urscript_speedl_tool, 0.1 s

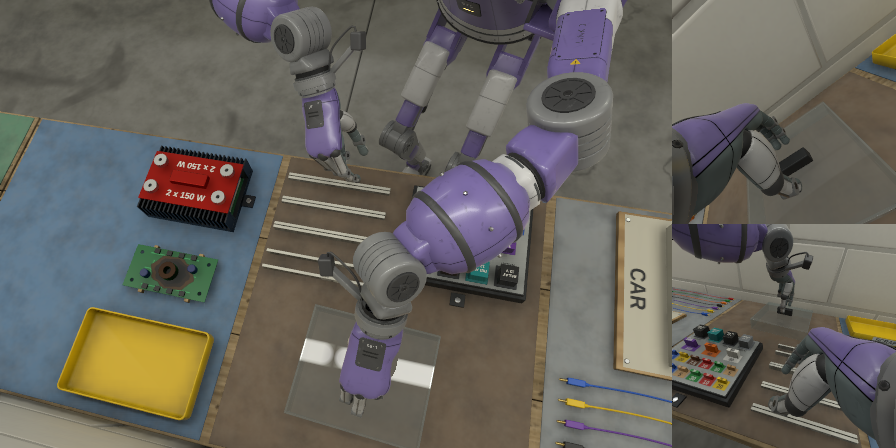R -29 719 402, 45 88 -13, -25 -1 -97, 23, tips 15 20 125, 15 73 125, 6 43 74, -10 40 66. L -31 750 69, 0 100 -1, 27 1 96, 52, tips 15 -12 124, 23 -79 126, 6 -80 125, -10 -40 66. Base. Camera 827, -9 92 38, 100 9 0

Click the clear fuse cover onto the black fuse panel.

speedl(in_tool([0.000, 0.000, 0.000, 0.00, 0.00, 0.00]), a=5) # right
rq_move(194) # right
set_thumb([0.000, 0.000, 0.000]) # right
set_index([0.000, 0.000, 0.000]) # right
set_middle([0.000, 0.000, 0.000]) # right
set_ring([0.000, 0.000, 0.000]) # right
speedl(in_tool([0.000, 0.000, 0.024, 0.00, 0.00, 0.00]), a=5) # left
rq_move(164) # left
set_thumb([0.000, -0.025, 0.001]) # left
set_index([0.000, -0.024, 0.001]) # left
set_middle([0.000, 0.019, 0.001]) # left
set_ring([0.000, 0.000, 0.000]) # left
set_base([0.000, 0.000, 0.00])
